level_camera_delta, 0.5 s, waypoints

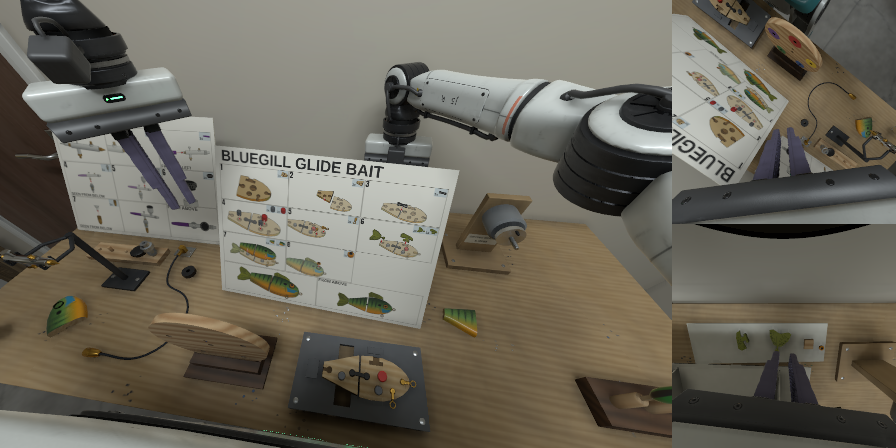R 133 369 420, 4 99 -10, 96 -6 -27, 18. L -253 231 283, 0 100 0, -80 0 -60, 13. Base. Head 7 46. Camera 458, 0 72 69, 100 0 0

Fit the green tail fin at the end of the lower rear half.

R488519508501506500500 L500500500 B500500500 E499500
